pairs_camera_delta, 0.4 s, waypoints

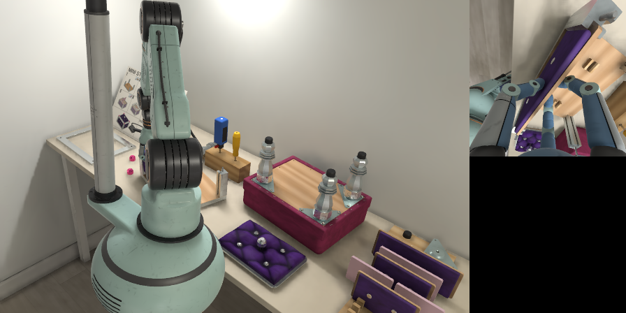R -293 23 1446, -5 86 50, 83 -24 49, 22, tips 0 -14 147, 18 12 146, -18 11 147. Base. Camera 903, 6 -86 -51

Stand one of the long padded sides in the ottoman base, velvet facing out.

position x=-1 y=+13 z=+7 grip=-13 thumb thumb_x=+0 thumb_y=+9 thumb_z=-2 index index_x=+0 index_y=-5 index_z=+1 middle middle_x=-1 middle_y=-5 middle_z=-1 | base forward=+0 left=+0 turn_left=+0.0
